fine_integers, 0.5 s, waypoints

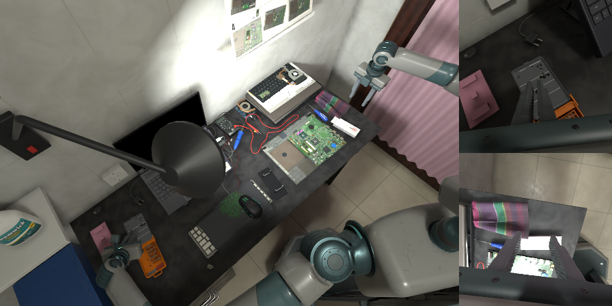R 698 -218 147, 0 0 -100, -87 -49 0, 56. L 324 858 43, 64 -1 -77, -1 -100 0, 8. Base. Camera 24 460 1131, 47 -4 -88, -19 -98 -5
69833,-21788,14707,-27102,15836,34,5620,32414,85776,4295,29530,-196,10663,842,0,0,0

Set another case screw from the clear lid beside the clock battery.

69846,-21787,14708,-27090,15829,48,5620,32420,85824,1755,28981,-75,12001,921,-2,-1,-2
